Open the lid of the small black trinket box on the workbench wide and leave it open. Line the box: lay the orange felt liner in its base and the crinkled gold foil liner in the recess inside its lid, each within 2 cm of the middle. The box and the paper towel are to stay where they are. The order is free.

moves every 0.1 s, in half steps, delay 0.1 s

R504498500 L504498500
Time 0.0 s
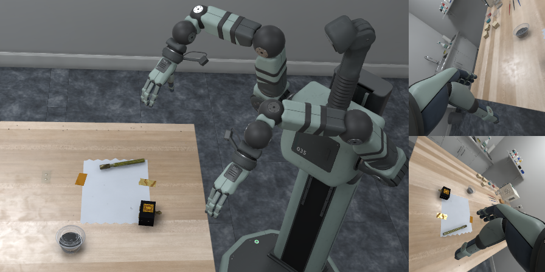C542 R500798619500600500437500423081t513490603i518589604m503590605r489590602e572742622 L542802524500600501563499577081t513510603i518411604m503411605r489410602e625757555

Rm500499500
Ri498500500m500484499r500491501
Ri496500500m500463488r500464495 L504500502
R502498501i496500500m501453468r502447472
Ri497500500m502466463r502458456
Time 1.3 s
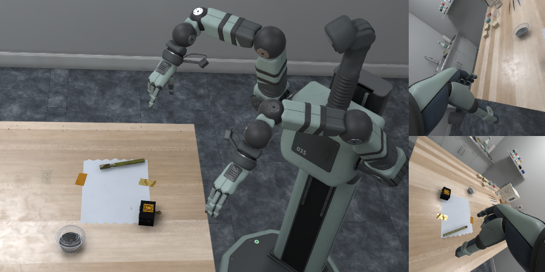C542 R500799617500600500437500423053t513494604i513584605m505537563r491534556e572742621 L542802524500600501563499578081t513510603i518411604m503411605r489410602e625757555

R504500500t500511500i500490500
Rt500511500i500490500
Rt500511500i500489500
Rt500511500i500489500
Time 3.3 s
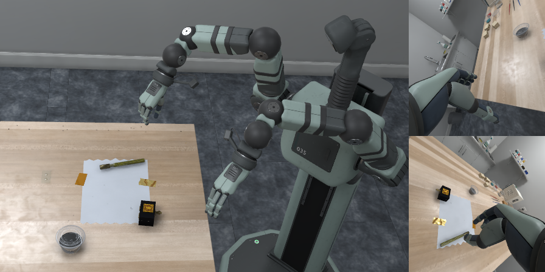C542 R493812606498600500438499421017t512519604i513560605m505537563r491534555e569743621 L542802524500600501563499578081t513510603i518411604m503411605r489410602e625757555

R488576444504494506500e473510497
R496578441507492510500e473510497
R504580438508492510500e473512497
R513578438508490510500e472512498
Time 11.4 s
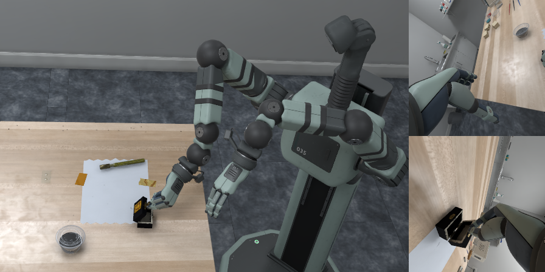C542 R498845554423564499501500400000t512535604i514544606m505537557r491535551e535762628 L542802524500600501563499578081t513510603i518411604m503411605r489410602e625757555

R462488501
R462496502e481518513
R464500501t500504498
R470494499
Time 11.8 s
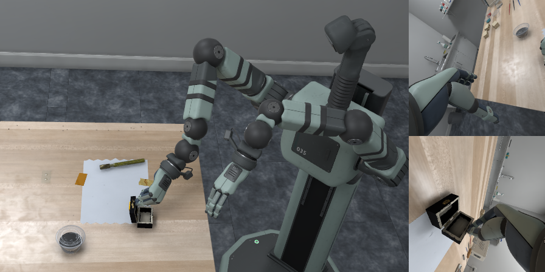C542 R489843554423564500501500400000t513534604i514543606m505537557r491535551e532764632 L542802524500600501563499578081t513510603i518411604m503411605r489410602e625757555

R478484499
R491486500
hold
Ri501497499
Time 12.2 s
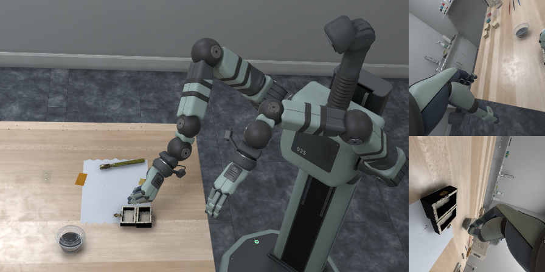C542 R485842554423564499501500400000t512534604i514543606m505537557r491535551e531765633 L542802524500600501563499578081t513510603i518411604m503411605r489410602e625757555

R502498501
hold
hold
R479500521499502487500t500501499i500499499
R452504544499504473500t500491501i499509501m500500502r500499502
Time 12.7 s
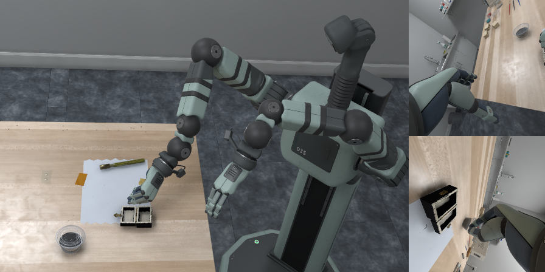C542 R484842554423564499501500400000t512534604i515543606m505537557r491535551e531765633 L542802524500600501563499578081t513510603i518411604m503411605r489410602e625757555

R424510567498506462500t500481501i498520501m500500504r500499504
R407514579497506453500t500479500i498522500m500500505r500499504
R399516584497508448500
R400520584498508446500
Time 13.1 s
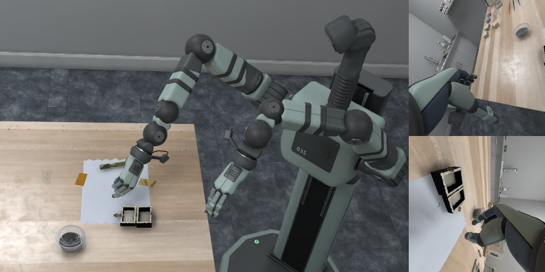C542 R470844566443582501496499400017t512519605i514560606m505536561r491534554e526770646 L542802524500600501563499577081t513510603i518411604m503411605r489410602e625757555

R410520578498506451500t500498500
R420520571497506457500i499500500
R433516560498506466500i500499500
R447512549499506473500
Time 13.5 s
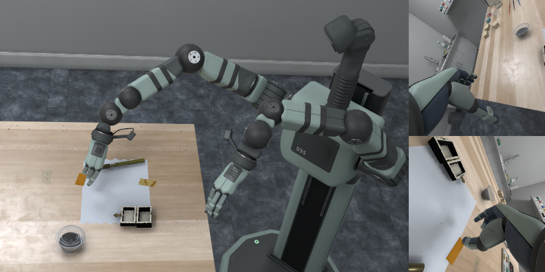C542 R449850584479598501490499400027t512512604i512567606m505536563r491533555e518786645 L542802524500600501563499578081t513510603i518411604m503411605r489410602e625756555

R469506530499502482500
R489500515
hold
hold
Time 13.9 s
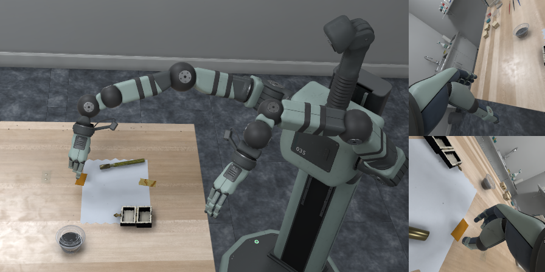C542 R443852589490599501489500401026t512512604i513566606m505536563r491533555e516794640 L542802524500600501563499577081t513510603i518411604m503411605r489410602e625756555

hold
hold
R506518501500504500500
R509536500500506500500
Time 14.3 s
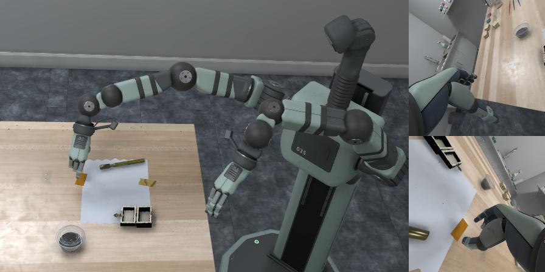C542 R443852589489599501489500401026t512512604i513566606m505536563r491533555e516793641 L542802524500600501563499578081t513510603i518411604m503411605r489410602e625756555

R509534500
R507520499
R506514501
R506512501
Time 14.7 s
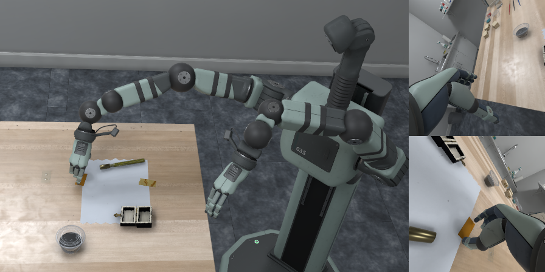C542 R444858589490599501486500401026t512512604i513566606m505536563r491533555e515795641 L542802524500600501563499578081t513510603i518411604m503411605r489410602e625756555

R504506500
hold
R504504502t500501500
hold
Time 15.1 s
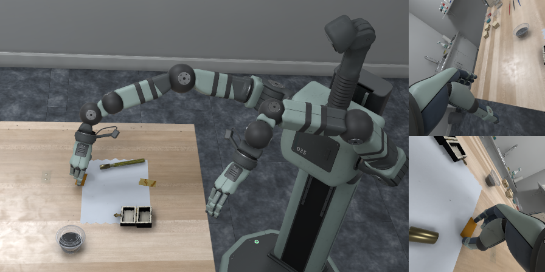C542 R444860589489599501486499401026t512512604i513565605m505536563r491533555e515796641 L543802524500600501563499578081t513510603i518411604m503411605r489410602e625756555

Rt500502500i500499500
R505504504t500504500i500496500
Rt501509499i501491499m500500498r500501499
R504504506t501514498i501485497m500500497r500500497
R505504509t501514498i502484497
Rt501511498i502488498m500500497r500500498
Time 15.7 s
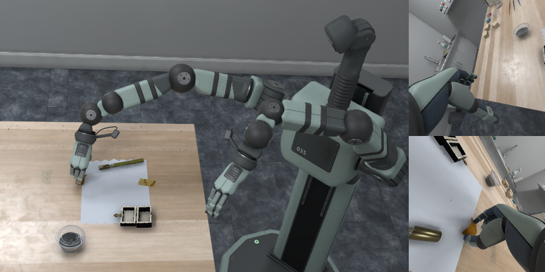C542 R444860589489599501486499401015t513520603i513559605m505536561r491534554e515796642 L542802524500600501563499578081t513510603i518411604m503411605r489410602e625757555

R505502504t501509498i501493498m500500497r500500498
R505502504t501505499i500496499r500500498
R505500504t500502501i499500501m500500497r500500498
R506498505t500499501i499502502r500501498
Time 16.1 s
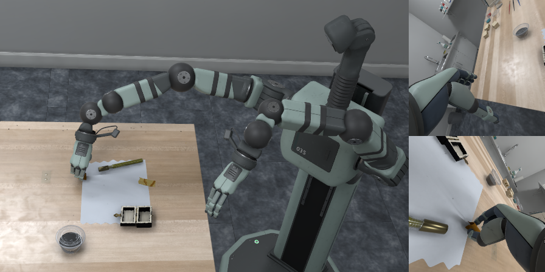C542 R444860590490599501486500401000t513531602i515546602m505536557r491534551e515796643 L542802524500600501563499577081t513510603i518411604m503411605r489410602e625757555

R506498507m500500498r500501498
Rt500498501m500501499
R504498506r500501500
R504498506t500498501i500502501m500500502r500500501
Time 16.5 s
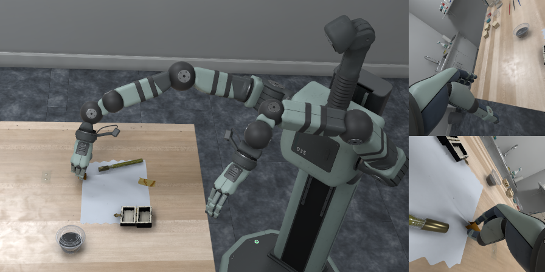C542 R444860591489599501486500401000t513530603i514548604m505537555r491535549e515795643 L542802524500600501563499578081t513510603i518411604m503411605r489410602e625756555

R506496507t499497501i499504501m500501503r500499505
Rt499496501i499505501m500499506r500499505
R504496502t500496501i499504501m500500504r500500505
R504490500m500500502r500500503
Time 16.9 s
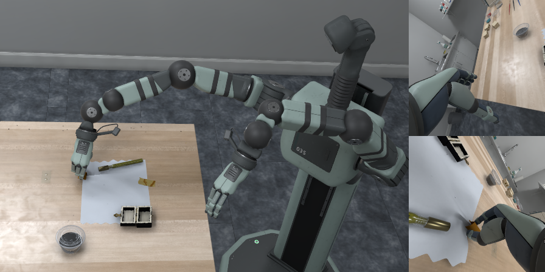C542 R445860592490599501486500401004t513527604i513551605m505537558r491534553e515795644 L542802524500600501563499577081t513510603i518411604m503411605r489410602e625756555

R504484500i500502501m500500502
R504478500
R504470500i500499500
R504466500m500500501
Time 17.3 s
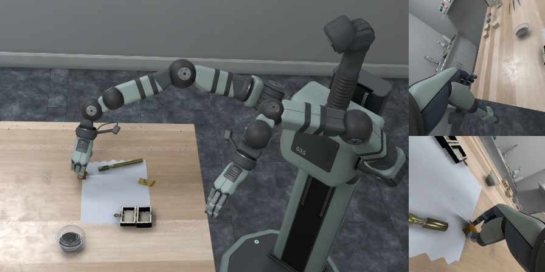C542 R444857592490599501486500401008t513525604i513555606m506537561r491534555e516793644 L542802524500600501563499578081t513510603i518411604m503411605r489410602e625756555

R504468502
R504478502
hold
hold
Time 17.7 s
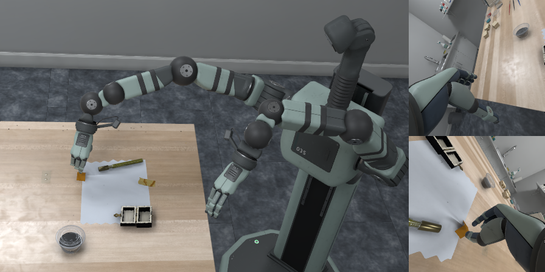C542 R444852592490599501486500401008t513525604i513554606m506537562r491534555e516791644 L542802524500600501563499578081t513510603i518411604m503411605r489410602e625756555

hold
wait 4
R503510499t500498500i500502500
R501522498500498500500
R503526499
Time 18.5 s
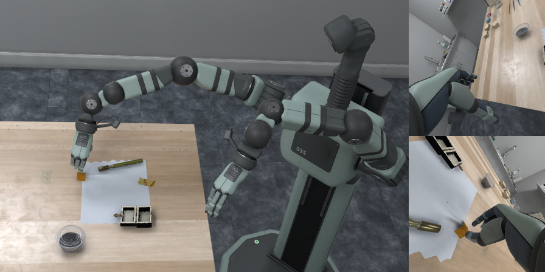C542 R444852592490599501486500401008t513524604i513554606m506537562r491534555e516791644 L542802524500600501563499578081t513510603i518411604m503411605r489410602e625756555

R503522499
R504516500
R504508500
R506504501
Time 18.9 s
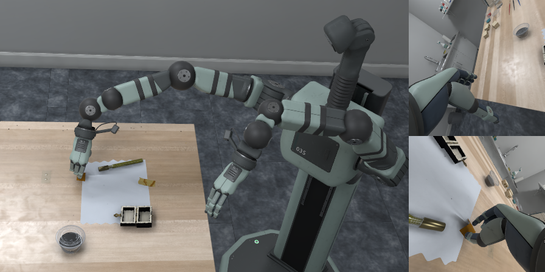C542 R444858591490599501487500401011t513523604i513555606m506537562r491534556e515795643 L542802524500600501563499577081t513510603i518411604m503411605r489410602e625756555

hold
hold
Rt500502500i500497500
Rt500505500i500494500
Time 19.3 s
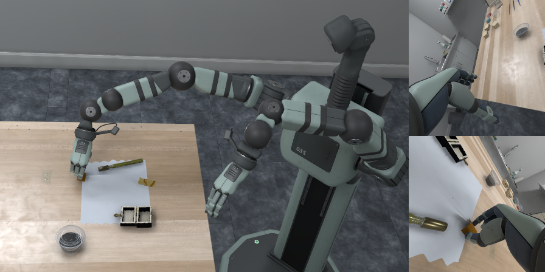C542 R444859592490599501487500401010t513523604i513555606m506537562r491534556e515795643 L542802524500600501563499578081t513510603i518411604m503411605r489410602e625756555

Rt500505500
Rt500505500i501494500
Rt500504500i501494500
Rt500504500i501494500
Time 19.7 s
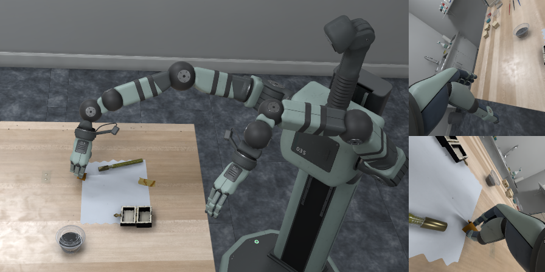C542 R444859591490599501487500401002t513528604i513549606m506537562r491534556e515795643 L542802524500600501563499578081t513510603i518411604m503411605r489410602e625756555

Rt500504500i501493499
Rt500505500i501493498
Rt500505500i501494498
Rt500506499
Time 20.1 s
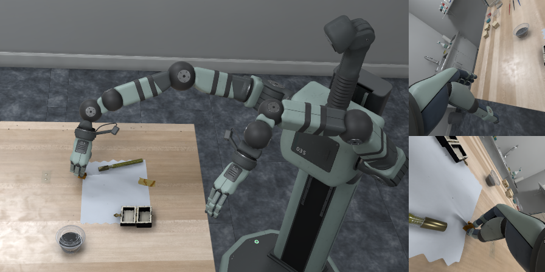C542 R444859591490599501487500401000t513531605i514543606m506537562r491534556e515795643 L542802524500600501563499578081t513510603i518411604m503411605r489410602e625756555

Rt500505499i500497499
Rt500509497i501492497m500500498r500500498
Rm500500497
Rr500500497
Rm500500497
Rr500500498
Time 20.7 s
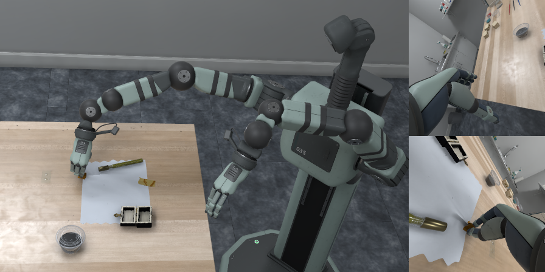C542 R444859591490599501487500401000t513532605i514544606m506537559r491534553e515795643 L542802524500600501563499578081t513510603i518411604m503411605r489410602e625756555

Rm500500497r500500498
hold
Rr500501498
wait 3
R504496502
R504490502
R504484500
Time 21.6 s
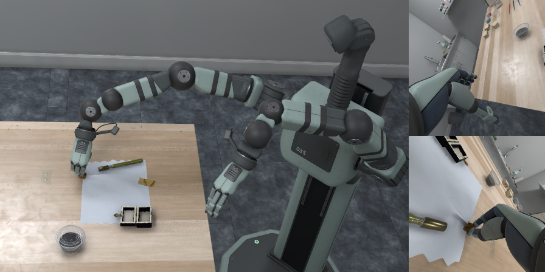C542 R444859592490599501487500401000t513532605i514544606m506537556r491535550e515795643 L542802524500600501563499578081t513510603i518411604m503411605r489410602e625756555

R504478500
R506474501
R505470502
R504472500
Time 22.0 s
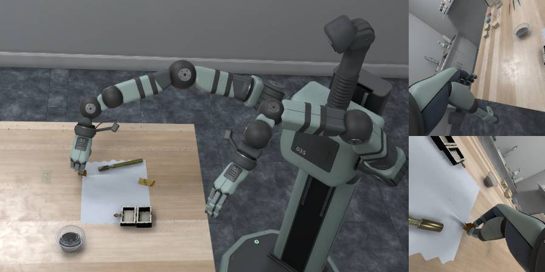C542 R444854591490599501487500401000t513532605i514544606m506537556r491535550e516792643 L542802524500600501563499578081t513510603i518411604m503411605r489410602e625756555

R504482500
hold
hold
hold
